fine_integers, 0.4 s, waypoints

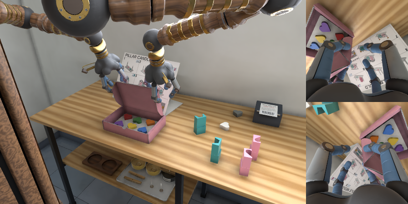R 564 -173 990, 36 7 -93, -5 100 6, 63, tips 0 -41 179, 41 -1 178, -1 41 179, -42 0 179. L 562 89 990, 36 -6 -93, 1 100 -6, 63, tips 0 42 179, 41 1 179, 0 -41 179, -41 0 179. Base. Camera -242 -589 1425, 76 44 -47, 48 -87 -4
56429,-17277,98961,-509,27742,917,6315,0,-4140,17855,4109,-101,17819,-62,4135,17921,-4191,35,17883,56185,8864,98957,-31,27758,-816,6325,0,4157,17913,4143,64,17887,-5,-4127,17857,-4144,-3,17861,0,0,0

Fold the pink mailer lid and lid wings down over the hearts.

54914,-17430,98361,-485,27475,857,6328,0,-4146,17853,4226,238,17873,-49,4150,17918,-4202,35,17878,54670,8711,98157,-81,27466,-807,6363,0,4146,17886,4183,-220,17892,-2,-4165,17870,-4154,-3,17853,-16,25,0
